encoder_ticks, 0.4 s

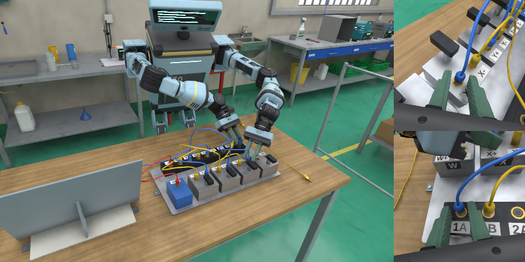R joints 117 0 -113 88 -142 58 95, 588 111 67, 72 26 -64, 34 -94 0, 25. L joints 105 25 -92 61 -71 35 -30, 726 85 84, 46 -61 -64, -80 -60 1, 25. Torso joints 430. Base. Camera 1397 -419 696, -79 32 -52, 35 94 4
3378,2047,758,3045,429,2703,3125,25,3246,2334,1004,2737,1243,2442,1702,25,430,0,0,2048

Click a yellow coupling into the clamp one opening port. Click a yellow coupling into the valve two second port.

3403,2060,777,3072,454,2720,3111,25,3273,2351,998,2768,1235,2455,1733,25,430,0,0,2048
